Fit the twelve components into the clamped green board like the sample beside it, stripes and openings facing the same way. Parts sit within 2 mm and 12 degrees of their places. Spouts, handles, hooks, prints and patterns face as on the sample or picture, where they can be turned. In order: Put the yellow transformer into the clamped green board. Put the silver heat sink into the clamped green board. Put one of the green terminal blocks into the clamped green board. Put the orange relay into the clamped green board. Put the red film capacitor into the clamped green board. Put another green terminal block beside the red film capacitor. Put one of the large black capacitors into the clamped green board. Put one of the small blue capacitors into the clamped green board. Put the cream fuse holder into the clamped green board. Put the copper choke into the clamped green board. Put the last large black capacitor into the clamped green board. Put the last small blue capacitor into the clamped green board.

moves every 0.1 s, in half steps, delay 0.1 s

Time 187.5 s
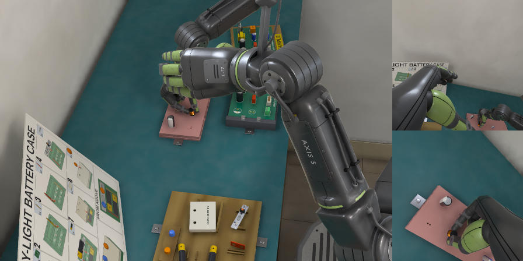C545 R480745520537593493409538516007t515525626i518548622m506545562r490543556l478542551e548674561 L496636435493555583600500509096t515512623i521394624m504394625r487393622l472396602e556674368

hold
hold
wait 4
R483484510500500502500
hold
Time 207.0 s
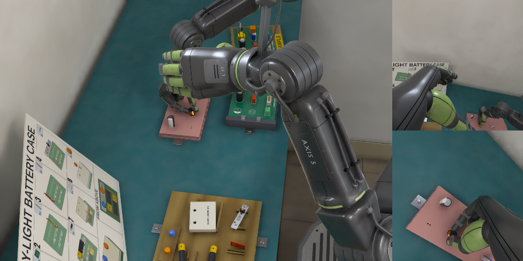C545 R480744520541591491411542516007t515525626i518547622m506545562r490543556l478542551e547674558 L496636435493555583600500509096t515512623i521394624m504394625r487393622l472396602e556674368

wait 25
R483488510
hold
hold
hold
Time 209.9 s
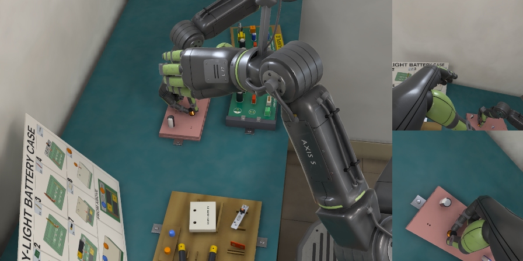C545 R480744520541591491410541516007t515524626i518547622m506545562r490543556l478542551e547674558 L496636435493555583600500509096t515512623i521394624m504394625r487393622l472396602e556673368

hold
hold
hold
hold
R483488512498500500500
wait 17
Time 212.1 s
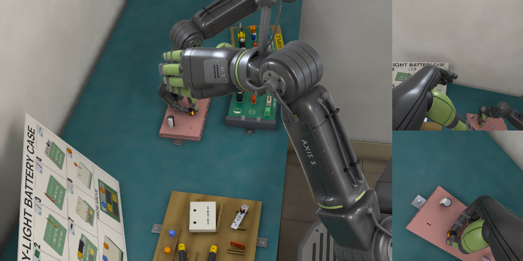C545 R480744520541591491411542515007t515524626i518547622m506545562r490543556l478542551e547674558 L496636435493555583600500509096t515512623i521394624m504394625r487393622l472396602e556673368

hold
hold
R483488512500502500500
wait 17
R483486512
hold
hold
hold
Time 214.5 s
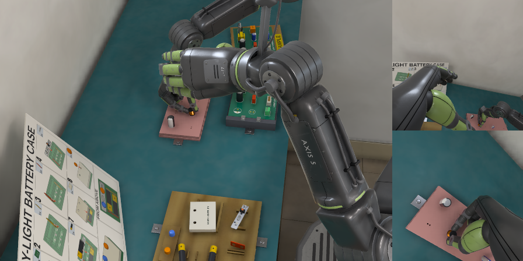C545 R480744520542590491411543515007t515524626i518547622m506545562r490543556l478542551e547674558 L496636435493555583600500509096t515512623i521394624m504394625r487393622l472396602e556674368

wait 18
R483486512500502500500
hold
hold
hold
hold
hold
hold
hold
hold
hold
hold
